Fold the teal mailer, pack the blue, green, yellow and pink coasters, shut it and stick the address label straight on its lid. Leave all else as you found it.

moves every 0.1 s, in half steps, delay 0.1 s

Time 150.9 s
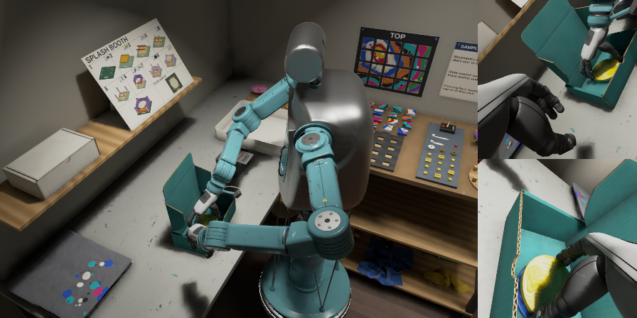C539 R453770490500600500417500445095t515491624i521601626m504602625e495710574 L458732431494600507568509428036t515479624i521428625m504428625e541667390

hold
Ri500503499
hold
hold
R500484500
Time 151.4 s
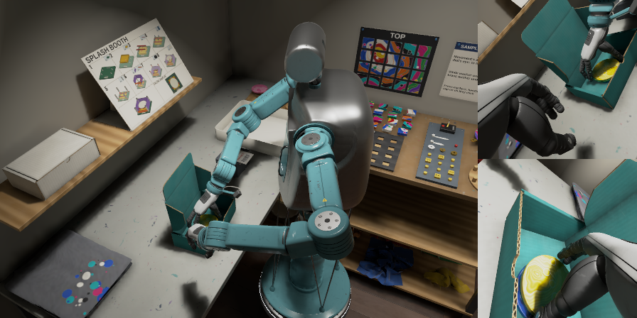C539 R453770490500600500417500445096t515488623i521606624m504606625e495710574 L458732431494600507568509428036t515479624i521428625m504428625e541667390

R502454500
R511424506500494500500
R530408518502486500500
R555418542502478500500e477470568
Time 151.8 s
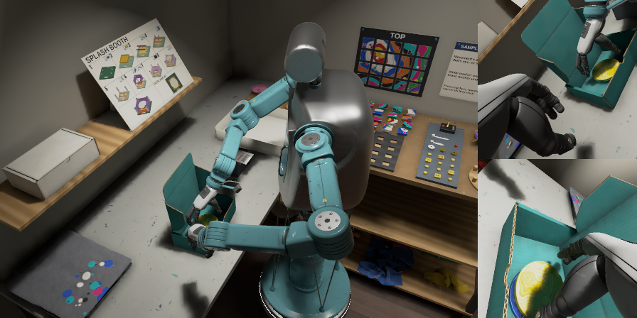C539 R454761491500600500418499443096t515488623i521606624m504606625e493707576 L458732431494600507568509428036t515479624i521428625m504428625e541667390

R579446570500474500500e489484596
R588472595500476498500e502496614
R585486607502480498500e516500619
R574492616502486498500e529496623
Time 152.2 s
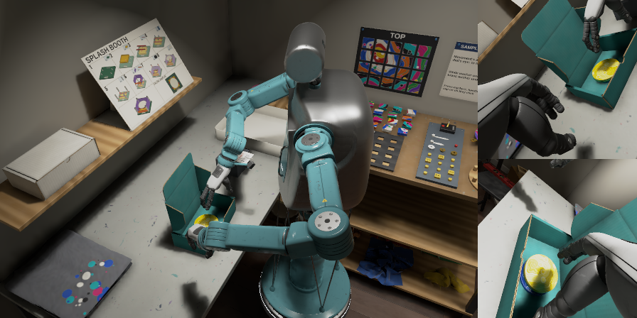C539 R469748504499600499428499431096t515488623i521606624m504606625e490703594 L458732431494600507568509428036t515479624i521428625m504428625e541667390

R565496622502492498500e542492626
R546500627502498498500e552486626
R517502627502504498500e561476622
R485500627502512498500e566466613
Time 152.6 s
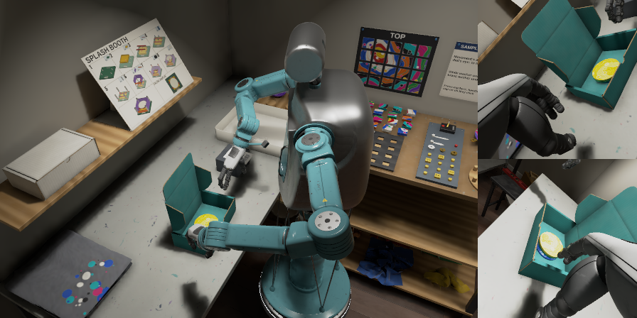C539 R482747528499600500433499426096t515488623i521606624m504606625e499702620 L458732431494600507568509428036t515479624i521428625m504428625e541667390

R458498627502518498500e569460602
R446498627500522498500e571456588
R442498626500522500500e570454576
R448498627502524500500e567456562
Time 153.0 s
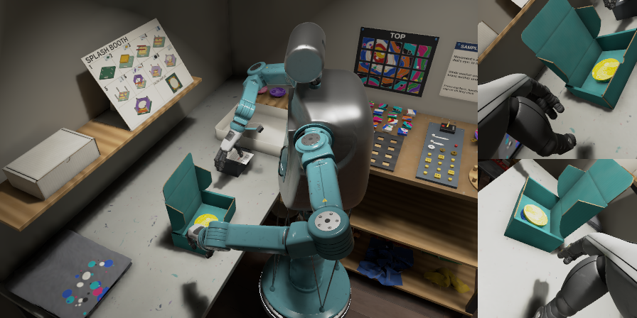C539 R475746555500600500425500434096t515488623i521606624m504606625e513694642 L458732431494600507568509428036t515479624i521428625m504428625e541667390

R463498630502530500500
R484500632500536500500
R505500636500542500500
R515500638500548500500
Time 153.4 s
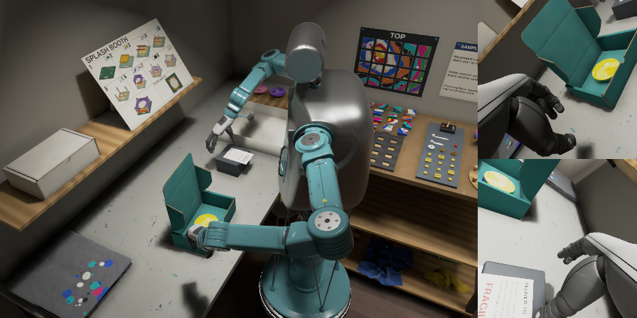C539 R468746582500600500412500452096t515488623i521606624m504606625e530686654 L458732431494600507568509428036t515479624i521428625m504428625e541667390

R519500637502550500500
R521500635502548500500
R521500635502548500500
R521500636500548500500
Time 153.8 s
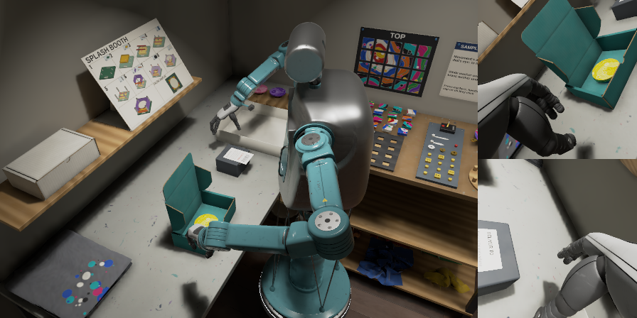C539 R472746615500600500401500489096t515488623i521606624m504606625e554675661 L458732431494600507568509428036t515479624i521428625m504428625e541667390

R520500639500548500500
R521502636500548500500
R523502636502548500500
R529502635502548500500
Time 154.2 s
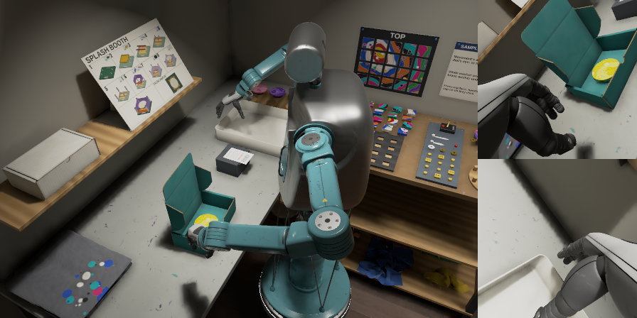C539 R476746640500600499402500519096t515488623i521606624m504606625e563670661 L458732431494600507568509428036t515479624i521428625m504428625e541667390

R537502633500546500500e538484496
R546504629500544500500
R550506629502542500500
R552508628502542500500
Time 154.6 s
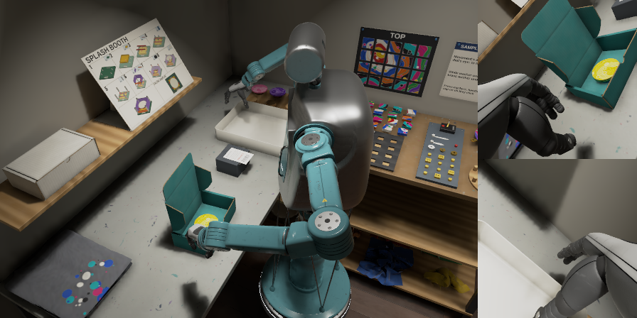C539 R484747668500600499414500551096t515488623i521606624m504606625e571666660 L458732431494600507568509428036t515479624i521428625m504428625e541667390

R550506629502542500500
R552506628500542500500
R552506628500542500500
R550506629502542500500
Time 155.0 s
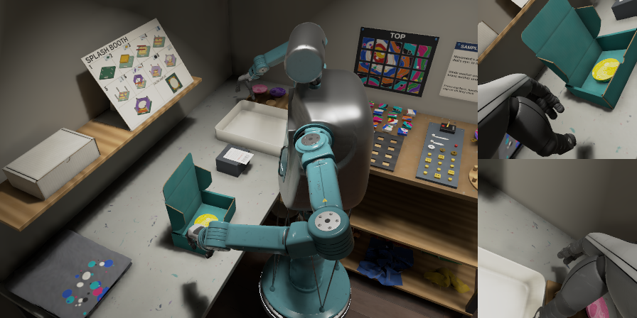C539 R495748695500600499433500575096t515488623i521606624m504606625e573664660 L458732431494600507568509428036t515479624i521428625m504428625e541667390

R550506629502542500500
R550506627502542500500
R549506625502542500500
R544506609502536500500
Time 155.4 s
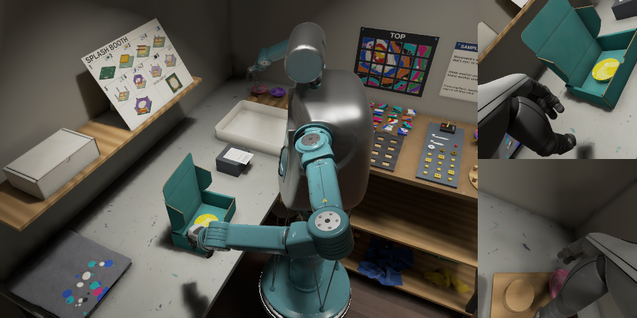C539 R506749722500600499459500591096t515488623i521606624m504606625e568667661 L458732431494600507568509428036t515479624i521428625m504428625e541667390

R534504587502528500500
R521502555502518500500
R507502523
hold
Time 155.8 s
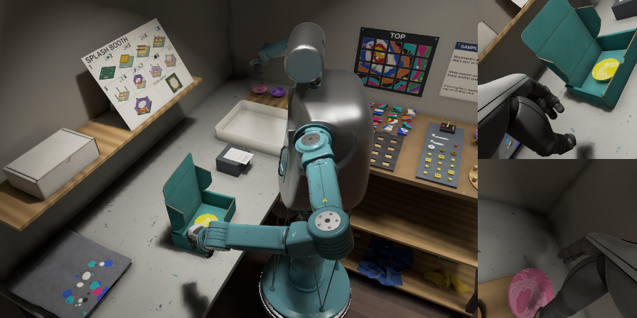C539 R514750740499600500479500598096t515488623i521606624m504606625e558674661 L458732431494600507568509428036t515479624i521428625m504428625e541667390

R498500500
hold
hold
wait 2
R500506500 L500506500
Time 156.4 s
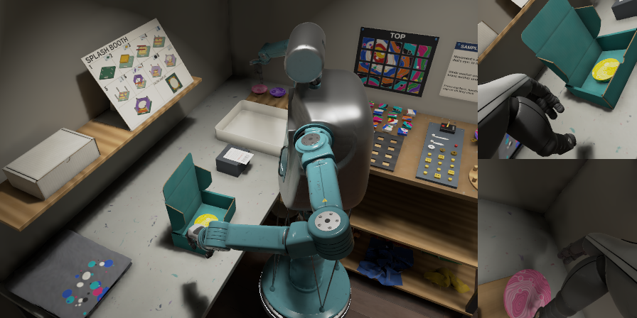C539 R514750741500600500480499598096t515488623i521606624m504606625e557675661 L458732431494600507568509428036t515479624i521428625m504428625e541667390

R500520500500502498500e496520501 L500520500e494502501
R500536500e498538500 L500536500e490508502
R498544500e500544502 L500542500e490518502
R500536502e502534502 L498534500e492516502
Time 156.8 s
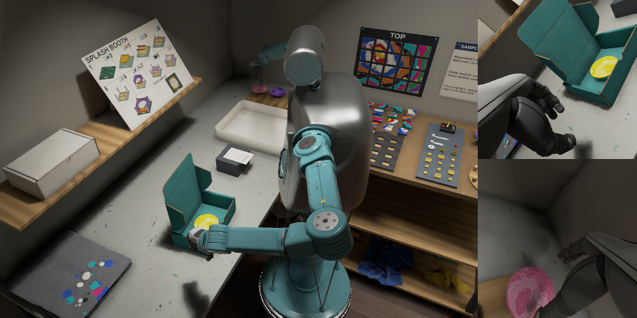C539 R514754741500600500481500598096t515488623i521606624m504606625e557679661 L458737431494600507568509428036t515479624i521428625m504428625e540668391

R500520500e502518498 L500520500
Re500506500 L502506500
hold
hold
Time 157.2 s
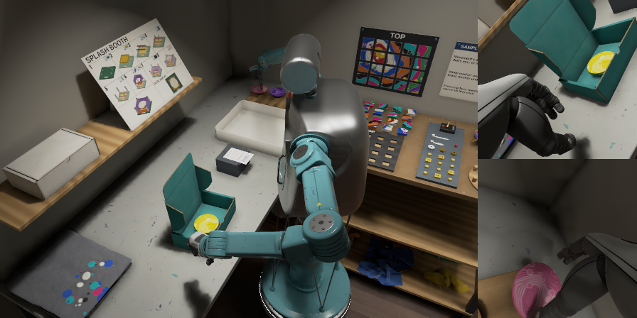C539 R514759741501600500481500598096t515488623i521606624m504606625e557684661 L458741431494600507568509427036t515479624i521428625m504428625e539670391

hold
R500520500498498502500
R500538500
R500544500
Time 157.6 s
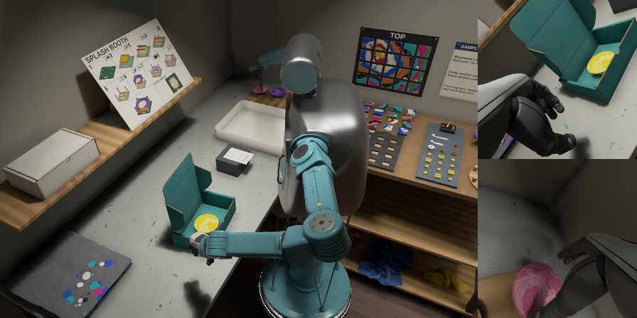C539 R514760741500600500480500598096t515488623i521606624m504606625e556684661 L458741431494600507568509428036t515479624i521428625m504428625e539670391

R500536500
R500520500
R500508500
hold
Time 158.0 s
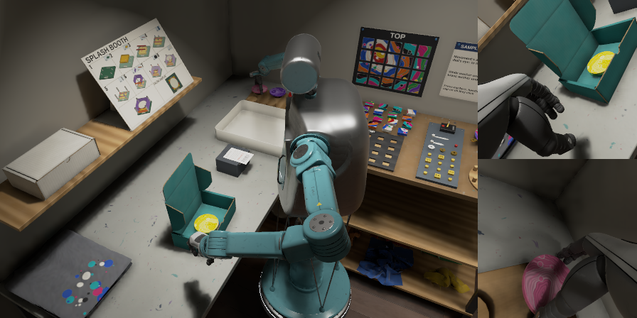C539 R514768741499600500480500598096t515488623i521606624m504606625e553690661 L458741431494600507568509428036t515479624i521428625m504428625e539670391

hold
Rt500505501i500495501m500494500
Rt500510501i500489501m500488500
Rt500512501i500488501m500488500
Rt500510500i500494500m500488500
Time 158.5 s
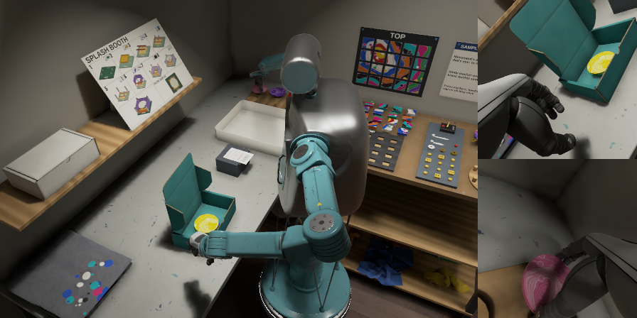C539 R514768741499600500480500598092t515493624i521600625m504600625e553690661 L458741431494600507568509428036t515479624i521428625m504428625e539670391

Rt500505502i500499501m500500501
Rt500510502i500496501m500499500
Rt500516502i500492502m500497500
Ri500491502m500495500
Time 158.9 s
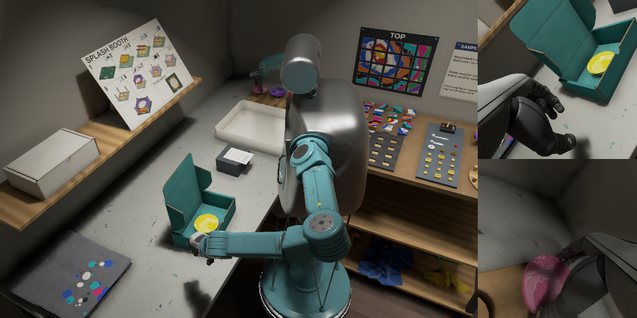C539 R514768741499600500480500598090t515494624i521598625m504598625e553690661 L458741431494600507568509428036t515479624i521428625m504428625e539670391

Ri500490502
hold
Rm500494500
hold
R500492500
R500476500
